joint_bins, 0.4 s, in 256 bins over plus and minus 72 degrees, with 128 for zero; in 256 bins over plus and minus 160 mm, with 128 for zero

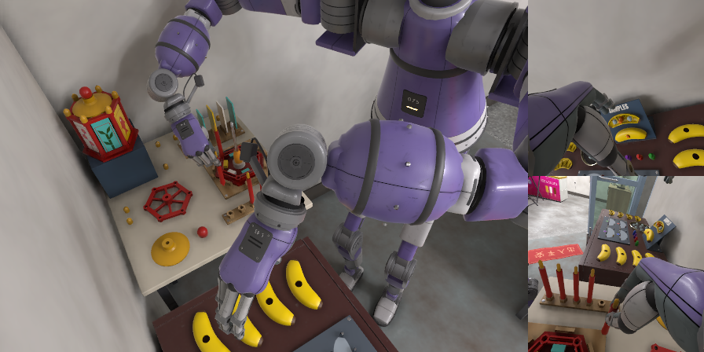R joints 103 88 -110 96 134 -58 -62, 338 -366 944, -27 20 -94, 61 80 0, 1, tips 15 35 124, 16 57 125, 6 44 68, -10 40 59. L joints 110 16 -84 80 -123 81 -115, 605 -7 1113, 0 0 -100, -100 0 0, 96, tips 15 12 123, 21 -106 124, 4 -106 125, -13 -107 122. Torso joints 489. Base. Camera 759 192 1632, -48 -46 -75, -61 79 -8

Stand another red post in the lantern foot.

123 130 129 109 136 116 109 0 129 128 129 128 128 128 128 128 125 128 129 127 128 128 128 128 128 128 128 255 128 128 128 128 128 128 128 128 128 128 128 128 128 128 128 128
